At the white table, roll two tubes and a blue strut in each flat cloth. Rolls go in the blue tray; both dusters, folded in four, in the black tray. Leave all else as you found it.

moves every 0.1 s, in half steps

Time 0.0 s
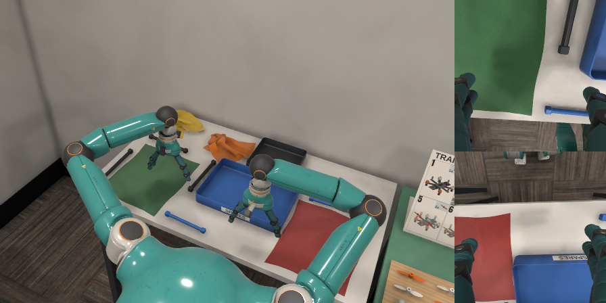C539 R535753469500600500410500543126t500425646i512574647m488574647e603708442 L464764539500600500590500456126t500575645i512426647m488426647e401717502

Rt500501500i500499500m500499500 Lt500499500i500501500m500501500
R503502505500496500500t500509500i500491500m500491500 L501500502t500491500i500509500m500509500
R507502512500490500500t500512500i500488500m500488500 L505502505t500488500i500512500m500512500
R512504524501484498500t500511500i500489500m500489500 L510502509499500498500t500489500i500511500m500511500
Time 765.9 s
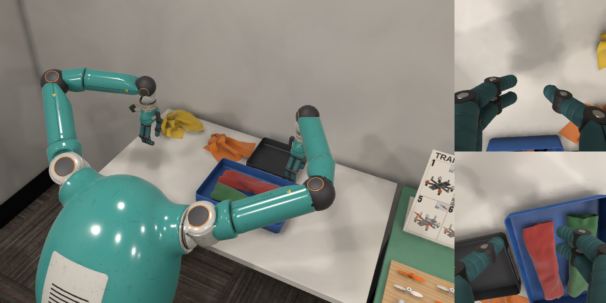C539 R575753531500600500441500419064t500459646i512540646m488540646e573706457 L446758579504600508547491588032t500525646i512476647m488476647e368696570

hold
R495500496500498500500t500508500i500493500m500492500 L512500501500496500500
R490498493t500512500i500488500m500488500 L524500505500490500500
R488498492500496500500t500512500i500488500m500488500 L534500505498488499500
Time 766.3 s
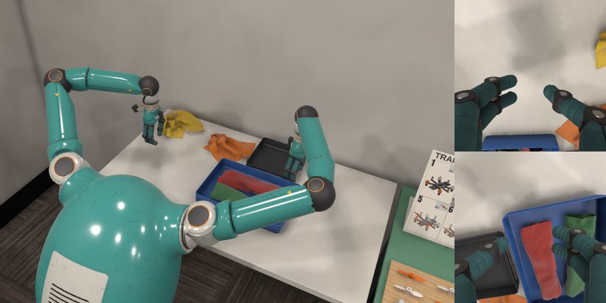C539 R574752530500600500442500418048t500467646i512532646m488532647e573706457 L449758579504600508543491590032t500525646i512476647m488476647e371695571

R486498492500496500500t500504500i500497500m500497500 L538500507498486499500
R484498489500496500500t500504499i500497500m500497500 L540500505498484499500
R482496489500494500500t500504500i500497500m500497500 L544500506498484499500
R482496489500494500500t500505500i500495500m500495500 L548502507498482499500
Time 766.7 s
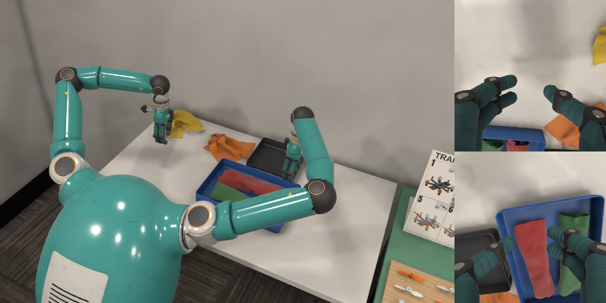C539 R571752528500600500446501416037t500473645i512527646m488527647e573707455 L458758581503600506532493595032t500525646i512476647m488476647e380694573

R480498488500494500500t500500501i500499500m500499500 L550502508501482498500
R479498488499494502500t500504499i500496499m500496499 L552502508501480498500
R477496487499494502500t500501500i500498500m500498500 L552500508498478499500
R479496488500494500500t500504499m500497500 L554502507498478499500
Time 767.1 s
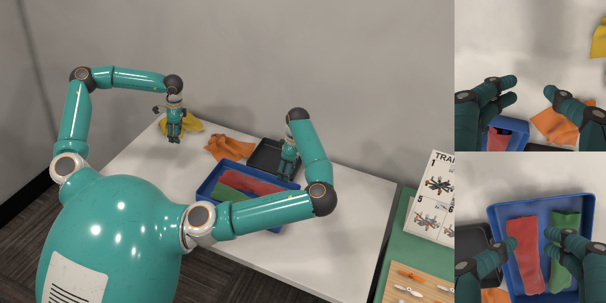C539 R566751525500600500449500414031t500476645i512524646m488524646e573707452 L469758582502600506517494598032t500525646i512476647m488476647e392694573

R478496490500492500500t500507498i500496499m500495499 L556502508499478498500e557496496
R476496489500492500500t500499500i500500501m500500501 L556504508499478498500e558496494
R474496488500492500500m500501501 L556502508498478499500
R476496489500492500500m500502501 L556504508498478499500
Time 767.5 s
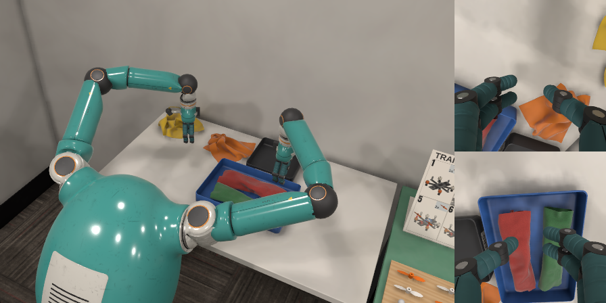C539 R561750523500600501455501411030t500476645i512524647m488523647e573707451 L481759584502600505500495600032t500525646i512476647m488476647e404694572

R476496489498492501500m500501500 L556504508498478499500
R476496489499492502500 L556506508498478499500
R476496491500492500500 L554508507498478499500
R476496491500492500500 L552512507498478499500
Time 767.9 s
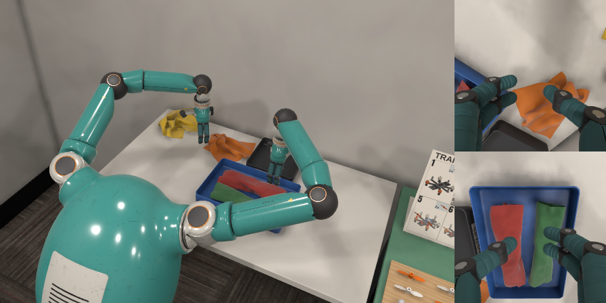C539 R556750520500600500460500408032t500475645i512524647m488524647e573706450 L493760585501600503484497599032t500525646i512476647m488476647e417696570

R476496491500492500500 L550514508498480499500
R477496492500492500500 L550516506498480499500
R479494492500492500500 L548518505498480499500
R479496492499492502500 L545520504498482499500
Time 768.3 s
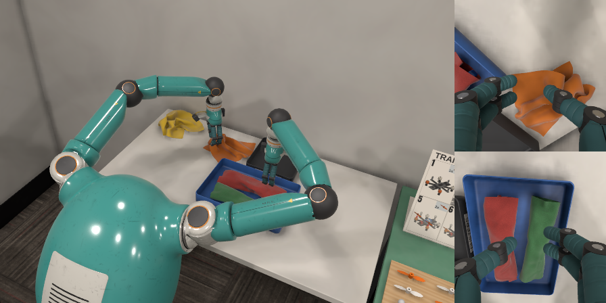C539 R551749519501600500465500406032t500475645i512524647m488524647e573706449 L503763587500600502471498596032t500525646i512476647m488476647e430701567

R479496494499492502500 L540520505498484499500
R481496495500492500500 L538518505498484499500
R483496495500494500500 L534516504498484499500
R487498496500494500500 L530514504500486500500
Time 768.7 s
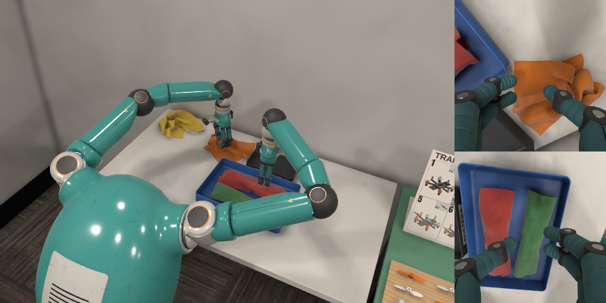C539 R547748517500600500471500404032t500475645i512524647m488524647e572706449 L512767587500600500458500591032t500525646i512476647m488476647e440708563

R488498497 L526514503499490502500
R492498498500498500500 L516510502500494500500
hold
hold
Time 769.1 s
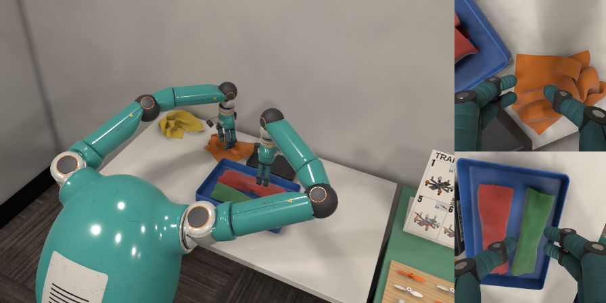C539 R545748517500600500472500404032t500475645i512524647m488524647e572705450 L515769588500600500454500589032t500525646i512476647m488476647e445711560

hold
hold
L504502501
L506506500
L508510500
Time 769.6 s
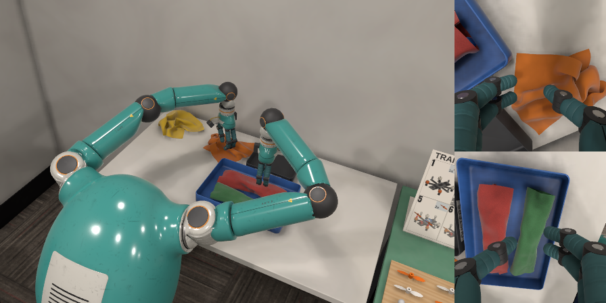C539 R545748517500600500472500404032t500475645i512524647m488524647e572705450 L515770588500600500455500589032t500525646i512476647m488476647e445712560

L508510502500502500500
L506510502
L506510502
L506510500
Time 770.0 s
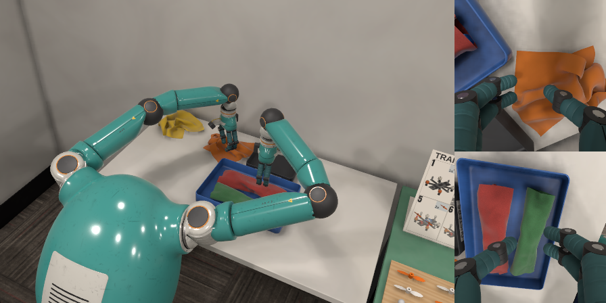C539 R546748517500600500472500404032t500475645i512524647m488524647e572705450 L517772588500600500455500589032t500525646i512476647m488476647e448714559

L506510500
L506510502500502500500
L506510502
L504510501
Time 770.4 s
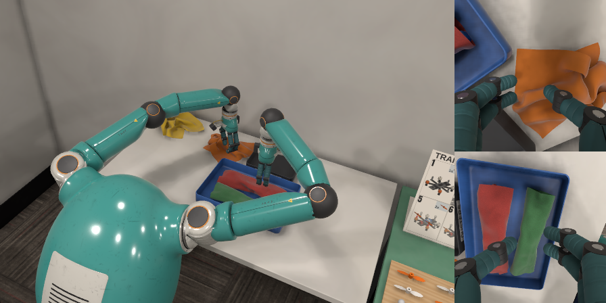C539 R546748517500600500472500404032t500475645i512524647m488524647e572705450 L518774588500600500456500590032t500525646i512476647m488476647e450716557

L502512501
L502512501
L502512501
L502510501
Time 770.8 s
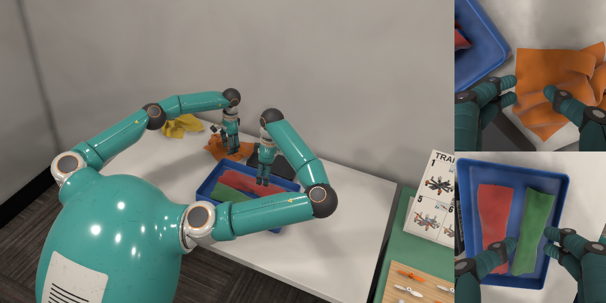C539 R546748517500600500472500404032t500475645i512524647m488524647e572705450 L518776588500600500456500590032t500525646i512476647m488476647e450718557

L500510500
L500512500
L499512502
L500512500
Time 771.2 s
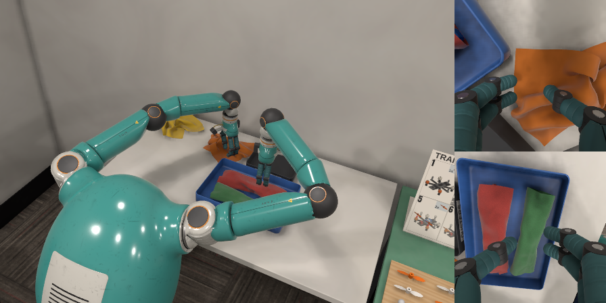C539 R546748517500600500472500404032t500475645i512524647m488524647e572705450 L518779588500600500456500590032t500525646i512476647m488476647e450719558

L500512500
L500512500
L500512500
L500512500
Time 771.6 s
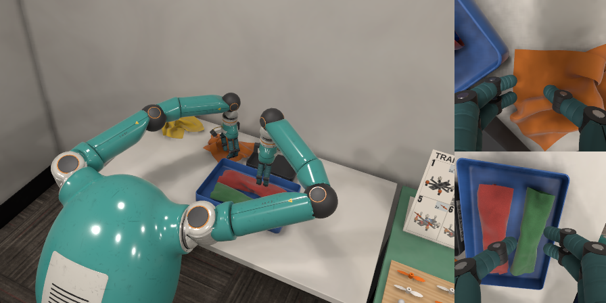C539 R546748517500600500472500404032t500475645i512524647m488524647e572705450 L518781588500600500456500590032t500525646i512476647m488476647e450720558

L500510500
L500510500
L500512500
L500512500
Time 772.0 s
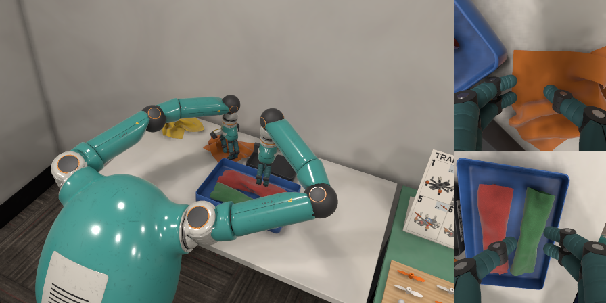C539 R546748517500600500472500404032t500475645i512524647m488524647e572705450 L518784588500600500456500590032t500525646i512476647m488476647e449721559

L500512500
L501508498
L501504498
hold
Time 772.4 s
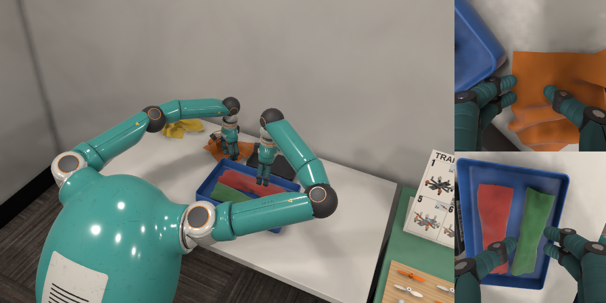C539 R546748517500600500472500404032t500475645i512524647m488524647e572705450 L518785588500600500456500590032t500525646i512476647m488476647e449722559

hold
L499502502
L499504504
L499506504499500502500
L499504504
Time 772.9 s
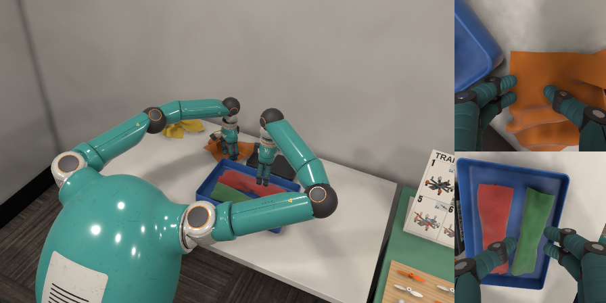C539 R545748517500600500472500404032t500475645i512524647m488524647e572705450 L518786589499600500456500590032t500525646i512476647m488476647e450723559

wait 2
L500500500
hold
L500502500
L500504500
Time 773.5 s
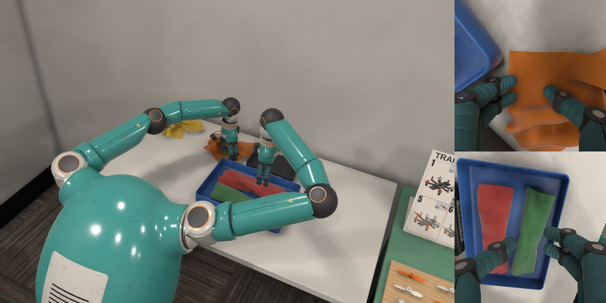C539 R546748517500600500472500404032t500475645i512524647m488524647e572705450 L518787589499600500456500590032t500525646i512476647m488476647e450723558

L500506500
L500508500
L500506500
hold
hold
L500506500
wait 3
L500504500
hold
hold
Lt500495500i500505500m500505500
L500506500
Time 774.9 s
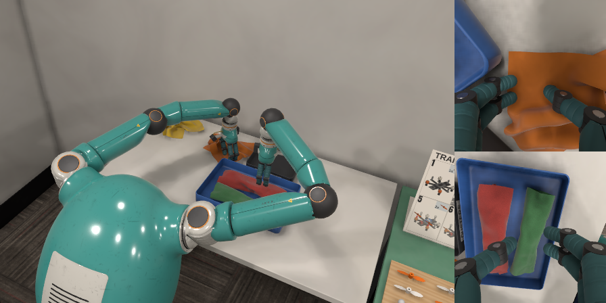C539 R545748517500600500472500404032t500475645i512524647m488524647e572705450 L518787589499600500456500590030t500524646i512477647m488477646e450724559

Lt500495500i500505500
Lt500495500i500505500m500505500
L500504500t500495500i500505500m500505500
Lt500495500i500505500
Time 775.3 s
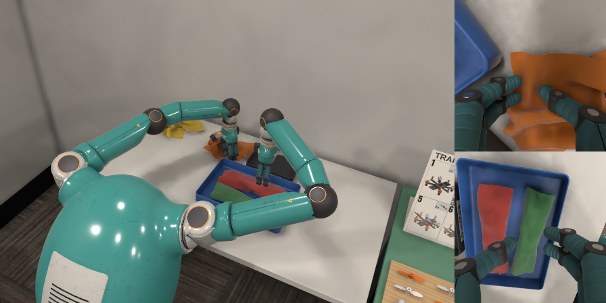C539 R545748517500600500472500404032t500475645i512524647m488524647e572705450 L518787589499600500456500590018t500518645i512483647m488483646e450724559

Lt500495500i500505500m500505500
L500506500t500495500i500505500m500504500
Lt500495500i500505500m500504500
L500504500t500495500i500505500m500504500
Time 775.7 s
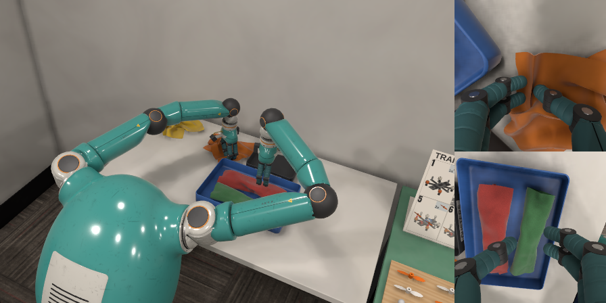C539 R545748517500600500472500404032t500475645i512524647m488524647e572705450 L518787589499600500456500590006t500512645i512489646m488488646e450724559

Lt500496500i500505500m500504500
Lt500496500i500505500m500504500
L500506500t500496500i500504500m500504500
Lt500495500i500505500m500504500
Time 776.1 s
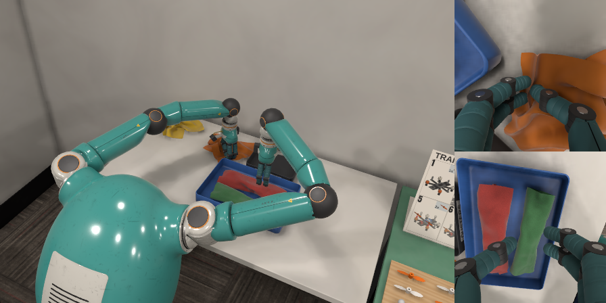C539 R545748517500600500472500404032t500475645i512524647m488524647e572705450 L518787589499600500456500590000t500508646i512493647m488491647e450724559

L500506500t500499500i500505500m500505500
L500506500i500506500m500506500
L500506500t500500499i500502499m500507499
Lm500507499
